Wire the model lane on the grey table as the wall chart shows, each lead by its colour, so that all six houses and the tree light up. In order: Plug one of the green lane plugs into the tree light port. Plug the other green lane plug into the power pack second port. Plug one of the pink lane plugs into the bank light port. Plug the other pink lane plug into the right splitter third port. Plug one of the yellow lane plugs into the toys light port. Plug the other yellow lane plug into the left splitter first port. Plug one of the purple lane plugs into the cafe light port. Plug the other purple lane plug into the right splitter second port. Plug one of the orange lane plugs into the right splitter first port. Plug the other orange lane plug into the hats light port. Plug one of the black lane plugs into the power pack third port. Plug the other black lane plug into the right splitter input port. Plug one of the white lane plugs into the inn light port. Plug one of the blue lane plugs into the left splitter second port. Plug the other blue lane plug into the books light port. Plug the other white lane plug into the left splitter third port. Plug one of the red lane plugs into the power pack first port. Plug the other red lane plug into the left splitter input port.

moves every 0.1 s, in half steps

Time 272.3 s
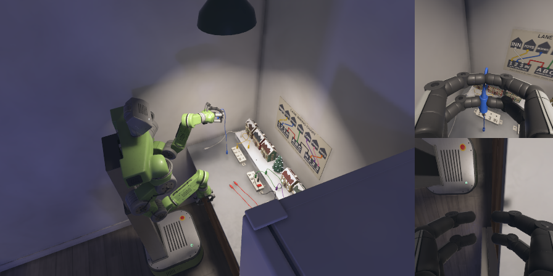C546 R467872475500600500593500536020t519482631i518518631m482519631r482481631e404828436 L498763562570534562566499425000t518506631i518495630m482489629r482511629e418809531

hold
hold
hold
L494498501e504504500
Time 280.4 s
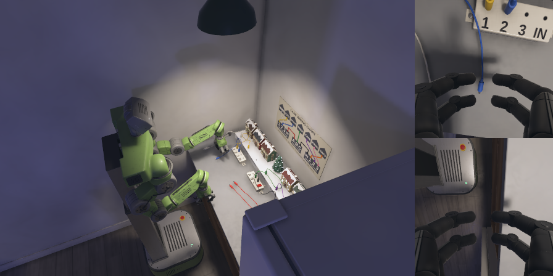C546 R467872476500600500593500536020t519482631i518518631m482519631r482481631e403828436 L498866574505600503546500411021t518518631i518481631m482481631r482519631e422821550

L485552497494512513500
L495526499
hold
hold
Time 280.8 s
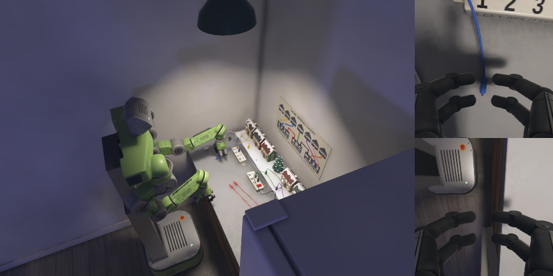C546 R467872476500600500593500536020t519482631i518518631m482519631r482481631e403828436 L496873574499600500541500409021t518518631i518481631m482481631r482519631e423823551

hold
L499514498501508497500t500498500i500502500m500502500r500498500
L500530496501516497500t500498499i500504498m500504498r500496498
L500538496t500499500i500502500m500502500r500498500
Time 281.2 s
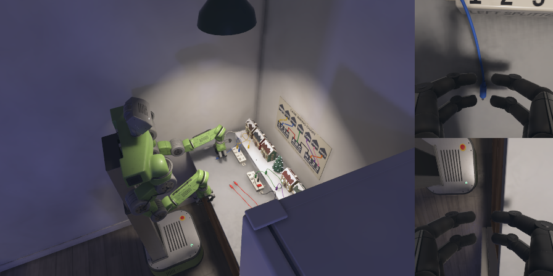C546 R467872476500600500593500536020t519482631i518518631m482519631r482481631e403828436 L496877574500600500535500406017t518517630i518484630m482483630r482517630e422824551

L499538498500504500500t500498499i500504499m500504498r500496498
L500532500t500500501i500499501m500499501r500501501
L499522498
L497514499
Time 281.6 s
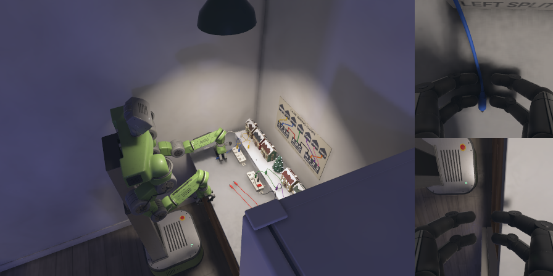C546 R467872476500600500593500536020t519482631i518518631m482519631r482481631e403828436 L496883573500600500534500406017t518516631i518484630m482483631r482517631e422827551

L497508499
hold
hold
Lt500497500i500503500m500503500r500497500
Lt500495500i500505500m500505500r500495500
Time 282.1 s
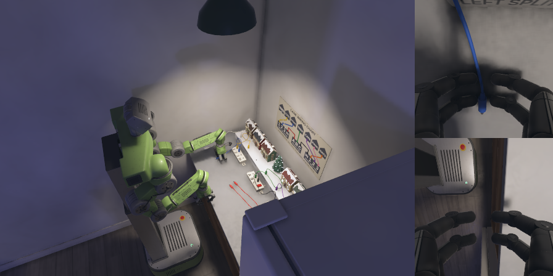C546 R467872475500600500593500536020t519482631i518518631m482519631r482481631e403828436 L496884573500600500534500406016t518516631i518484630m482483631r482517631e422828550

Lm500505500r500495500
Lt500496500i500505500m500505500r500495500
Lt500497500i500505500m500500499r500500499
Lt500497500i500505500m500500499r500500499
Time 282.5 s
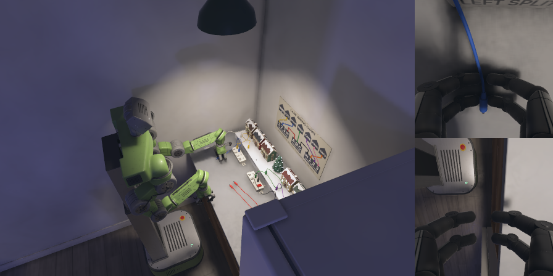C546 R467872475500600500593500536020t519482631i518518631m482519631r482481631e403828436 L496884573500600500534500406004t518510631i518490631m482487631r482513631e422828550

Lt500496500i500505500
Lt500496500i500505500
Lt500496500i500505500
Lt500496500i500503500
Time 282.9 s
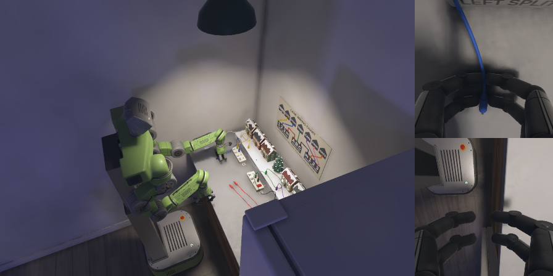C546 R467872475500600500593500536020t519482631i518518631m482519631r482481631e403828436 L496884573500600500534500406000t518507631i518493631m482486630r482514630e422828550

Lt500493494i500512492m500511494r500489494
Lt500486488i500522482m500522486r500478486
Lt500481483i500530474m500528479r500472479
Lt500483487i500526479
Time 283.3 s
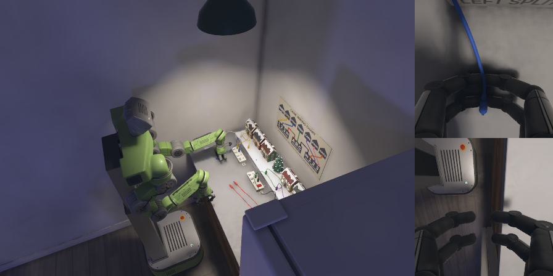C546 R467872476500600500593500536020t519482631i518518631m482519631r482481631e403828436 L496884573500600500534500406000t518504629i518496629m482489629r482511629e422828550

hold
Li500526478
hold
hold
hold
Lt500483486
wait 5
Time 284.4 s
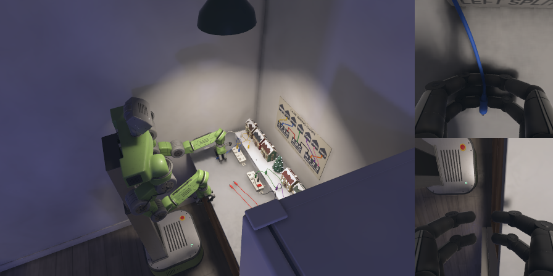C546 R467872476500600500593500536020t519482631i518518631m482519631r482481631e403828436 L496884573500600500534500406000t518505629i518496629m482489629r482511629e422828550

L498482501
L500460500
L503430498
L510406494501498497500
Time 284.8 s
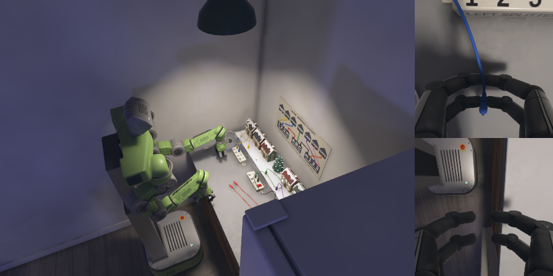C546 R467872476500600500593500536020t519482631i518518631m482519631r482481631e403828436 L496876573501600500534500406000t518505629i518496629m482489629r482511629e423825551

L531394486502494492500
L551398477505492488500
L576414467510490478500
L592432460516490465500
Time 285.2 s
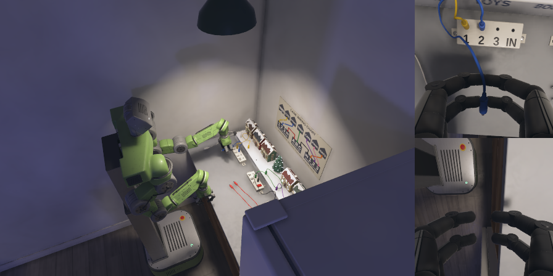C546 R467872476500600500593500536020t519482631i518518631m482519631r482481631e403828436 L507855569511599505539500408000t518505629i518496629m482489629r482511629e429817549

L600444453523490452500
L602448452526490441500
L596454453531492433500
L587462458535496429500
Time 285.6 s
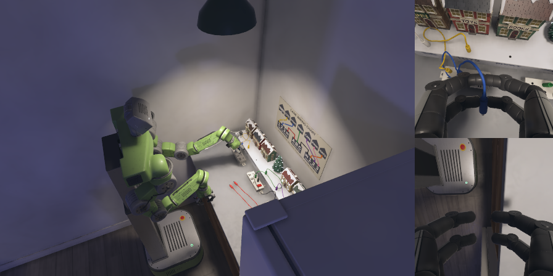C546 R467872475500600500593500536020t519482631i518518631m482519631r482481631e403828436 L533843559551581528547501411000t518505629i518496630m482489629r482511629e431823541

L578474463535500429500
L572484469533504430500
L568496478529512434500
L563508489526516438500
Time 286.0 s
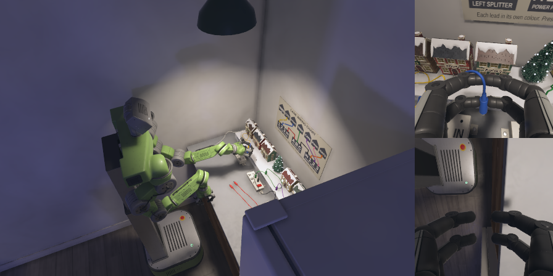C546 R467872475500600500593500536020t519482631i518518631m482519631r482481631e403828436 L550839554582542539543500410000t518505629i518496630m482489628r482511629e425835536

L556524497525520444500
L549538501521522448500
L537548504513520460500
L524554502509518472500
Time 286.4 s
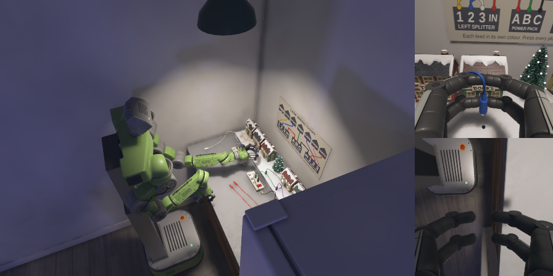C546 R467872475500600500593500536020t519482631i518518631m482519631r482481631e403828436 L560846555595508531531500405000t518505629i518496630m482489628r482511629e423842538

L512546500505512485500
L502534499501506495500
L498516501501502497500m500526481
hold
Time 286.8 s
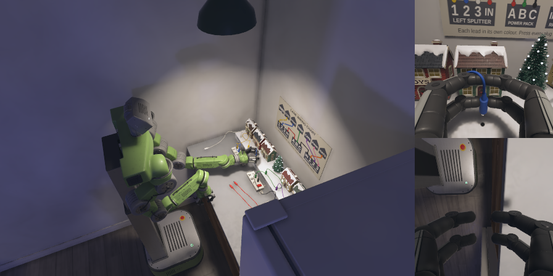C546 R467872475500600500593500536020t519482631i518518631m482519631r482481631e403828436 L562852554596503527527500404000t518505629i518496630m482489628r482511629e424845539

hold
hold
hold
hold
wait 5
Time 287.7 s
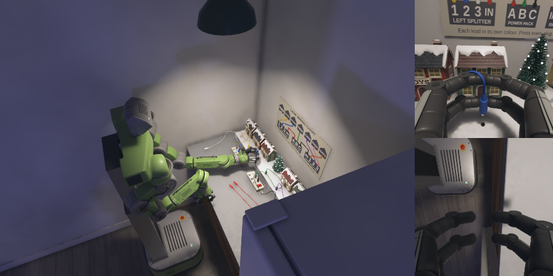C546 R467872475500600500593500536020t519482631i518518631m482519631r482481631e403828436 L562853554596503527527500404000t518505629i518496630m482489628r482511629e424845539

L497508502497500499500
L497518502
L497522499
L497518499
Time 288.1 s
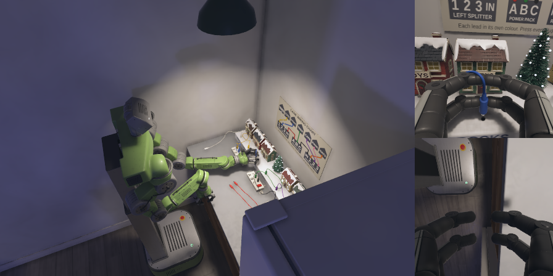C546 R467872475500600500593500536020t519482631i518518631m482519631r482481631e403828436 L562856555596503527527499404000t518505629i518496630m482489628r482511629e424845539

L497518499
L498520501
L498522501498500501500
L496528500498500504500
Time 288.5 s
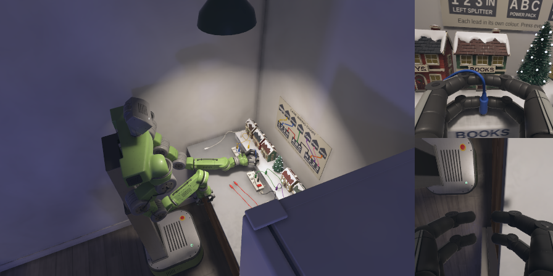C546 R467871475501600500593500536020t519482631i518518631m482519631r482481631e403827436 L562859555596503527527498404000t518505629i518496630m482489628r482511629e425846539

L494534501498500508500
L496540500499500510500
L496540500499500510500
L496528500498500508500
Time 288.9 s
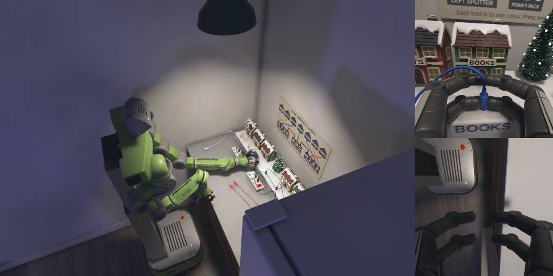C546 R467872475501600500593499536020t519482631i518518631m482519631r482481631e403828436 L562862555596508527527498404000t518505629i518496630m482489628r482511628e426845539

Lr500473481
L493522500
L493510500
L493498500
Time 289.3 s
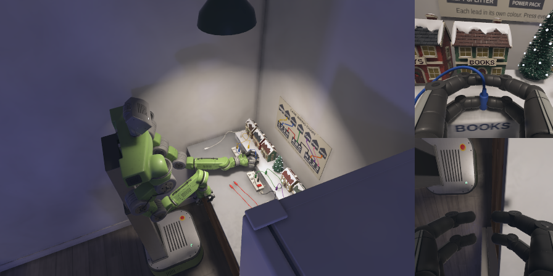C546 R467872475501600500593500536020t519482631i518518631m482519631r482481631e403828436 L562862555596510527527498404000t518505629i518496630m482489629r482511629e426845539

L493496500
L493496500r500473480
hold
hold
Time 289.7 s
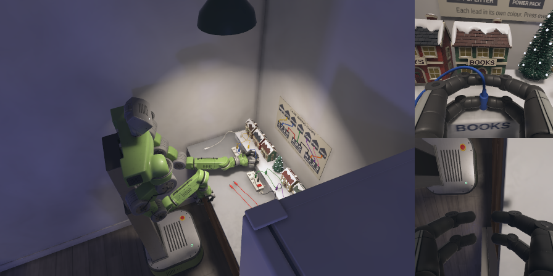C546 R467872475500600500593500535020t519482631i518518631m482519631r482481631e403828436 L562862555596510527527498404000t518505629i518496630m482489629r482511629e425845539

hold
hold
L497496499t501483486i500526478m500526481
L498498501t501491492i500516487m500518489r500482488
Lt500505500i500497497m500502498r500498498
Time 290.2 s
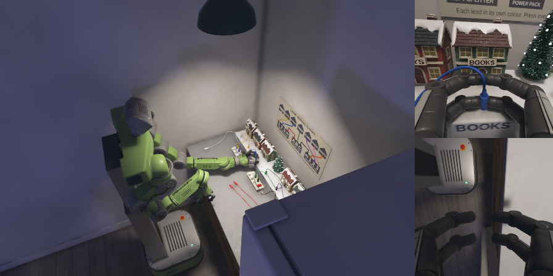C546 R467872475500600500593500536020t519482631i518518631m482519631r482481631e403827436 L562862555596510527527498404000t519506629i518496629m482489629r482512629e425845539

Lt500514501i500485501m500491502r500508501
L490494499t500514502i500482502m500490502r500509501
L479486496i500484502m500490502r500509501
L468472493i500494501m500495501r500505501
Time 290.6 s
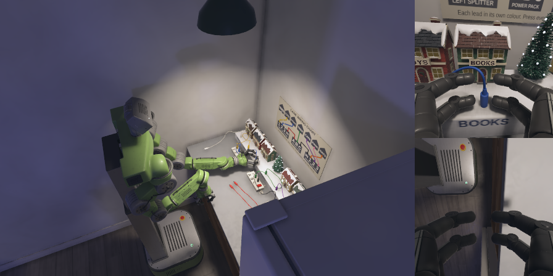C546 R467872475500600500593500536020t519482631i518518631m482519631r482481631e403828436 L559860554596510527528498404025t519520631i518479631m482479631r482521630e423845539

L460456495499496503500t500501500i500499500m500499500r500501500
L457442502499490505500
L454436508496482509500i500501500r500499500
L446438522494472517500e483494491
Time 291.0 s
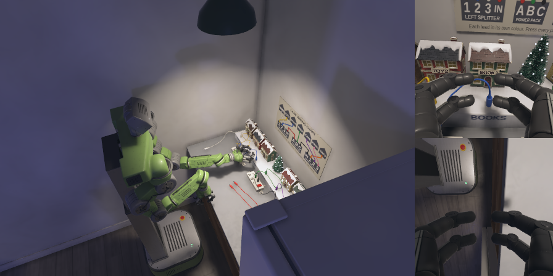C546 R467872475500600500593500536020t519482631i518518631m482519631r482481631e403828436 L549849555592516536537498407026t519521631i518479631m482479631r482521630e415845538

L435444536489462525500e493490492
L424460552481454532500e509484492
L414472567476450537500e521476497
L411490578470458543500
